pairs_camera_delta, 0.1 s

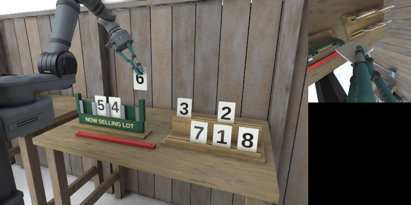R -67 -149 1029, 53 85 0, 85 -53 2, 11. Base. Camera 462, -2 -96 -27

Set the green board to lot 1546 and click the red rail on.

position x=-42 y=+18 z=+14 rotation rx=-0.3 ry=+0.1 rz=+0.4 grip=-11 | base forward=+0 left=+0 turn_left=+0.0
